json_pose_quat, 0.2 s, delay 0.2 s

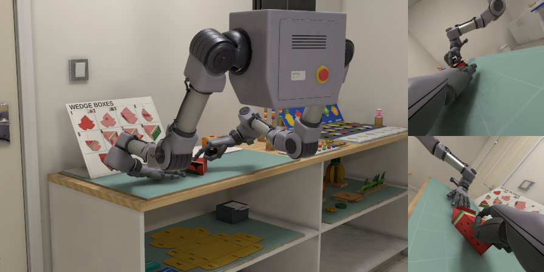R 549 -102 835, 14 39 -91, 32 85 41, 0, tips 32 78 95, 26 110 121, 5 41 64, -11 37 59, -27 36 54. L 508 122 767, 1 -37 -93, -1 93 -37, 29, tips 56 -104 74, 30 -143 97, 5 -154 102, -20 -145 97, -44 -122 85. Base. Camera -1164 1035 1297, 83 -54 -17, -55 -84 0
{"right": {"position": [0.549, -0.102, 0.835], "rotation": [0.038, 0.173, 0.962, 0.207], "gripper": 0.000, "thumb": [0.032, 0.078, 0.095], "index": [0.026, 0.110, 0.121], "middle": [0.005, 0.041, 0.064], "ring": [-0.011, 0.037, 0.059], "little": [-0.027, 0.036, 0.054]}, "left": {"position": [0.508, 0.122, 0.767], "rotation": [0.002, -0.005, 0.982, -0.190], "gripper": 0.029, "thumb": [0.056, -0.104, 0.074], "index": [0.030, -0.143, 0.097], "middle": [0.005, -0.154, 0.102], "ring": [-0.020, -0.145, 0.097], "little": [-0.044, -0.122, 0.085]}, "base": [0.000, 0.000, 0.000]}

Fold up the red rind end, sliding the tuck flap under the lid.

{"right": {"position": [0.547, -0.103, 0.840], "rotation": [0.034, 0.174, 0.966, 0.187], "index": [0.024, 0.091, 0.126]}, "left": {"position": [0.506, 0.122, 0.766], "middle": [0.005, -0.153, 0.103], "ring": [-0.020, -0.144, 0.098]}}
